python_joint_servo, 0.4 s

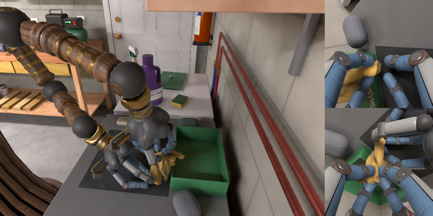R joints -44 83 98 64 110 76 55, 873 5 152, 17 24 -96, -20 96 21, 10, tips 0 -23 176, 12 -5 180, 4 7 177, -15 -3 178. L joints 20 23 -58 88 -15 -53 86, 845 -8 38, 83 -11 -54, -47 -65 -60, 35, tips 0 28 178, 27 0 177, 0 -27 178, -26 0 177. Torso joints 434. Base. Camera 1006 -459 610, -21 82 -52, 97 25 0
right.servo_j([-0.774, 1.446, 1.706, 1.121, 1.927, 1.329, 0.965])
right.gripper.move(0.010)
right.move_thumb(0.000, -0.023, 0.176)
right.move_index(0.012, -0.005, 0.180)
right.move_middle(0.004, 0.007, 0.177)
right.move_ring(-0.015, -0.003, 0.178)
left.servo_j([0.344, 0.408, -1.014, 1.535, -0.259, -0.923, 1.510])
left.gripper.move(0.035)
left.move_thumb(0.000, 0.028, 0.178)
left.move_index(0.027, 0.000, 0.177)
left.move_middle(0.000, -0.027, 0.178)
left.move_ring(-0.026, 0.000, 0.177)
torso.move(0.434)
base.move(0.000, 0.000, 0.000)

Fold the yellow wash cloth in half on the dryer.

right.servo_j([-0.775, 1.450, 1.704, 1.126, 1.924, 1.334, 0.964])
right.gripper.move(0.000)
right.move_thumb(0.000, -0.002, 0.163)
right.move_index(-0.028, 0.000, 0.148)
right.move_middle(0.000, -0.028, 0.149)
right.move_ring(0.022, 0.000, 0.151)
left.servo_j([0.324, 0.435, -1.002, 1.502, -0.245, -0.912, 1.519])
left.gripper.move(0.019)
left.move_thumb(0.000, 0.023, 0.176)
left.move_index(0.020, 0.000, 0.175)
left.move_middle(0.000, -0.021, 0.176)
left.move_ring(-0.020, 0.000, 0.175)
base.move(0.000, 0.000, -0.001)
